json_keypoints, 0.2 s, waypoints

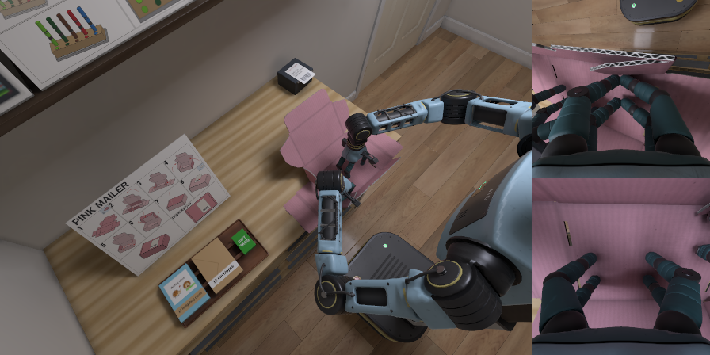R 443 -66 820, -11 1 -99, 6 100 0, 63, tips 18 -40 131, 19 40 131, -19 40 131, -19 -40 131. L 402 45 827, -7 -41 -91, 5 91 -41, 0, tips 19 5 131, 19 -8 131, -19 -7 130, -19 7 130. Base. Camera 255 477 1774, 37 -27 -89, -71 -70 -8
{"right": {"points": [456.5, -66.8, 938.9, 440.2, -107.1, 819.5, 445.3, -24.2, 819.8], "thumb": [18.4, -39.7, 131.0], "index": [18.6, 39.6, 131.3], "middle": [-18.6, 40.2, 131.4], "ring": [-18.6, -39.8, 131.2]}, "left": {"points": [409.8, 93.3, 936.2, 402.1, 53.6, 822.8, 401.1, 35.4, 831.0], "thumb": [18.5, 5.0, 130.6], "index": [18.6, -8.1, 130.5], "middle": [-18.6, -6.6, 130.4], "ring": [-18.6, 6.5, 130.0]}, "base": [0.0, 0.0, 0.000]}

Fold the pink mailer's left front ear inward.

{"right": {"points": [456.5, -67.3, 926.9, 437.5, -107.9, 808.2, 441.7, -25.6, 808.0], "thumb": [18.4, -39.5, 131.0], "index": [18.6, 38.5, 130.8], "middle": [-18.6, 41.5, 132.0], "ring": [-18.6, -40.2, 132.1]}, "left": {"points": [423.9, 127.6, 943.8, 421.4, 76.0, 835.0, 420.0, 58.3, 845.4], "thumb": [18.6, 2.6, 129.7], "index": [18.6, -4.3, 128.7], "middle": [-18.6, -4.3, 128.7], "ring": [-18.6, 3.4, 129.3]}, "base": [0.1, 0.3, -0.001]}
